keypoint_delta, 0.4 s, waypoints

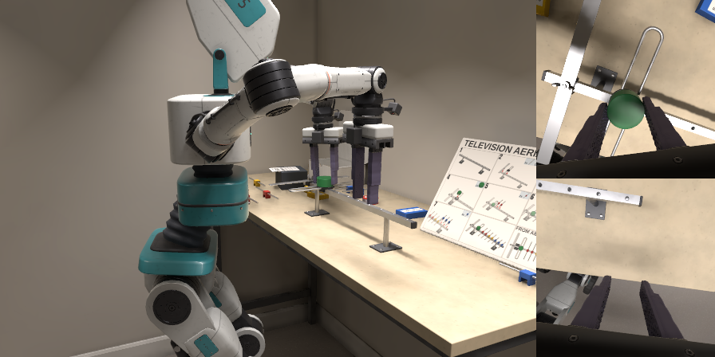R 218 272 1067, 0 100 0, 41 0 -91, 46. L 177 327 1497, 5 100 -2, 81 -5 -59, 54. Base. Camera 452, 0 21 98, 100 1 0

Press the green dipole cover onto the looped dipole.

R501500500 L503503502490501505508499493 B500500500
